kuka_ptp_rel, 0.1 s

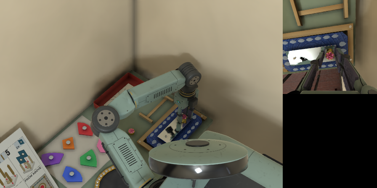R joints 11 110 84 103 69 92 -103, 427 -440 54, 0 0 -100, -21 -98 0, 35. Torso joints 533. Base. Camera -103 618 1559, 37 -53 -76, -81 -58 1

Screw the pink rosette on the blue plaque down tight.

PTP_REL {A1 -0.20, A2 0.75, A3 0.50, A4 0.19, A5 -0.53, A6 -0.83, A7 -10.00}
